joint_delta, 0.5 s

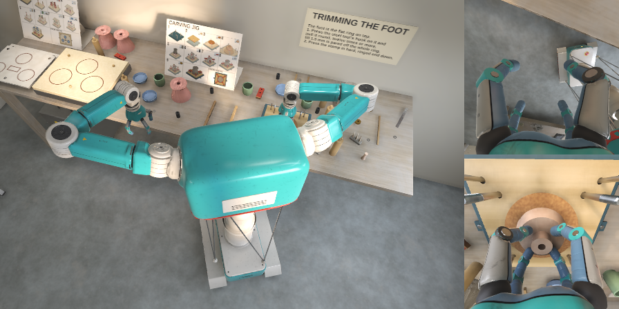R joints 54 75 -63 131 77 -81 51, 339 -294 70, 1 0 -100, 96 30 1, 42, tips 0 -28 123, 27 0 123, 0 28 123, -28 0 123. L joints 72 95 -68 126 -80 82 -7, 356 377 187, 0 1 -100, 58 -82 -1, 90, tips 0 52 123, 51 0 123, 0 -52 123, -52 0 123. Torso joints 398. Base. Camera -504 135 1256, 51 -10 -86, -19 -98 0

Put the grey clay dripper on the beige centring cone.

R523518521511541482498532t500480500i521500500m500520500r480500500 L500500500500500500500501t500500500i499500500m500501500r500500500 B500500500
